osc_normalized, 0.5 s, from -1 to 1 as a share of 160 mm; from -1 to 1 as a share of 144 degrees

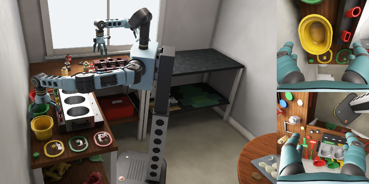R 418 -281 341, 0 0 -100, -71 71 1, 112, tips 19 -66 131, 19 66 131, -19 66 131, -19 -66 131. L 578 335 162, -1 -1 -100, -84 -54 2, 112, tips 19 79 123, 19 -79 123, -19 -79 123, -19 79 123. Base. Camera -101 1433 1013, 10 -86 -49, -99 -15 6

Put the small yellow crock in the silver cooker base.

[0.000, 0.000, 0.000, 0.000, 0.000, 0.000, -1.00, 0.000, 0.000, 0.000, 0.000, 0.000, 0.000, 0.000, 0.000, 0.000, 0.000, 0.000, 0.000, 0.108, 0.040, -0.107, 0.000, 0.000, 0.000, -1.00, 0.000, 0.000, 0.000, 0.000, 0.000, 0.000, 0.000, 0.000, 0.000, 0.000, 0.000, 0.000, 0.000, 0.000, 0.000]
